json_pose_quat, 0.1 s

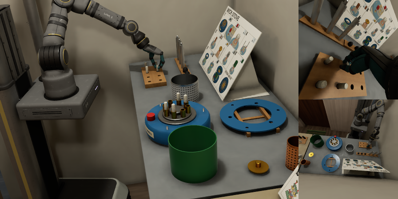R 445 248 46, 0 0 -100, 98 -18 0, 4, tips 13 30 104, 20 46 105, 5 48 105. Base. Camera 693 -1377 734, -16 87 -46, 99 13 -10
{"arm": {"position": [0.445, 0.248, 0.046], "rotation": [0.001, -0.768, -0.641, -0.001], "gripper": 0.004, "thumb": [0.013, 0.030, 0.104], "index": [0.020, 0.046, 0.105], "middle": [0.005, 0.048, 0.105]}, "base": [0.000, 0.000, 0.000]}

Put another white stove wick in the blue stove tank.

{"arm": {"position": [0.446, 0.248, 0.054], "gripper": 0.000, "thumb": [0.013, 0.038, 0.101], "index": [0.019, 0.042, 0.104], "middle": [0.005, 0.044, 0.103]}}
